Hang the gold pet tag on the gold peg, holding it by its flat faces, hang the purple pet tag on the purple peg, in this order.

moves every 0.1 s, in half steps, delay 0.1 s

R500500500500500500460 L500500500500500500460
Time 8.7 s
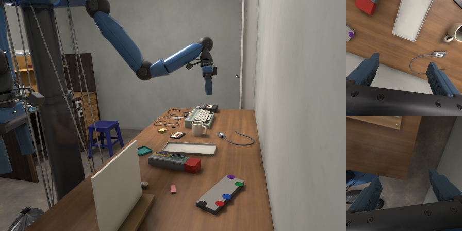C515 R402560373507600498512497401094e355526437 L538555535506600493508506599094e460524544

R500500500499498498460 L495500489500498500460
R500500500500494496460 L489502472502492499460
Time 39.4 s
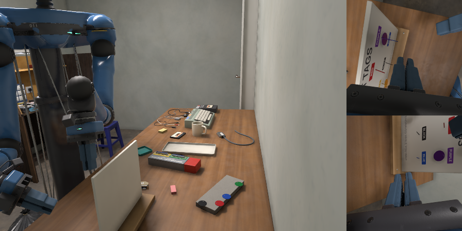C515 R413598382580558516558419500009e340583446 L433581400509595471403515520006e419564485

hold
hold
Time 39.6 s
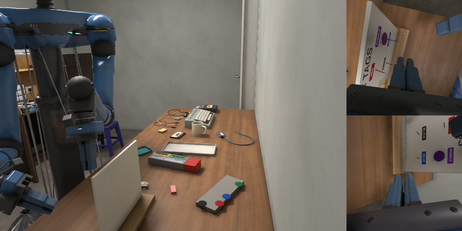C515 R413599382580558516558419500009e340583446 L433581400509595471403515521006e419564485

hold
hold
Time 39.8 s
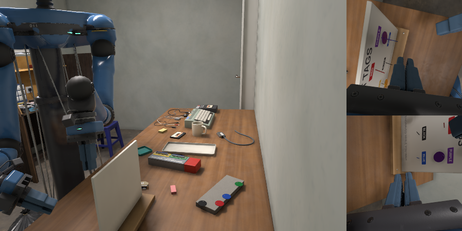C515 R413598382580558516558419500009e340583446 L433581400509595471403515521006e419564485

L491498504498500501537
L481498506
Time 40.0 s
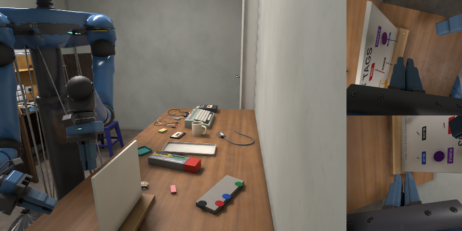C515 R413598382580558516558419500009e340583446 L433581400509595471403515521006e419564485

L477500506
L479500507
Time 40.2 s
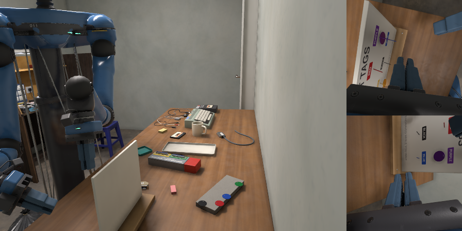C515 R413599382580558516558419500009e340583446 L432581400508595470403515520006e418565486

L489500505
hold
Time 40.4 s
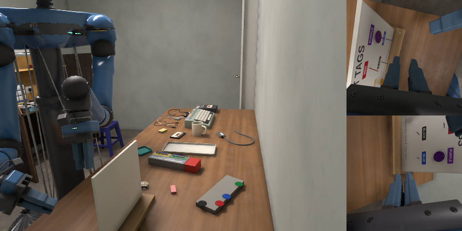C515 R413598382580558516558419500009e340583446 L429581401508595470403515520028e417565487

hold
hold
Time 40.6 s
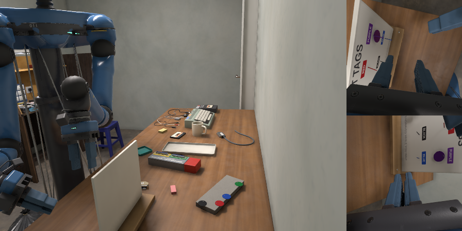C515 R413598382580558516558419500009e340583446 L429581401508595470403515520043e416566487

hold
hold
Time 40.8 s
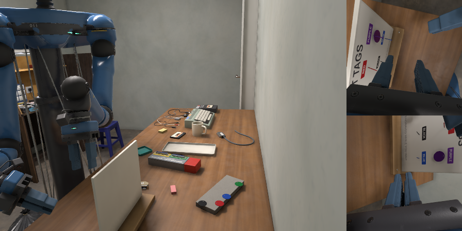C515 R413598382580558516558419500009e340583446 L429581401508595470403515520043e416566487

hold
hold
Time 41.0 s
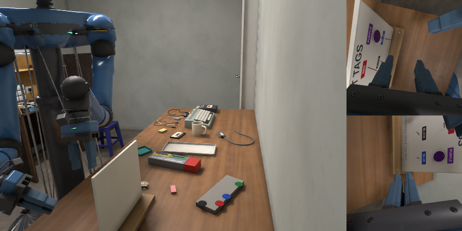C515 R413598382580558516558419500009e340583446 L429581401508595470403515520043e416566487

hold
hold
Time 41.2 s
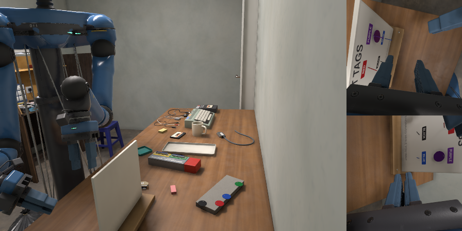C515 R413598382580558516558419500009e340583446 L429581401508595470403515520043e416566487

hold
hold
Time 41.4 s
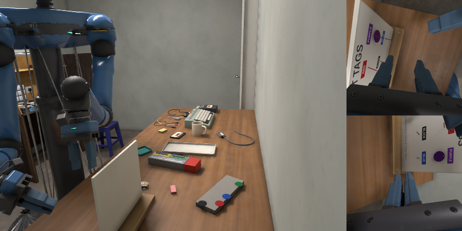C515 R413598382580558516558419500009e340583446 L429581401508595470403515520043e416565487

done
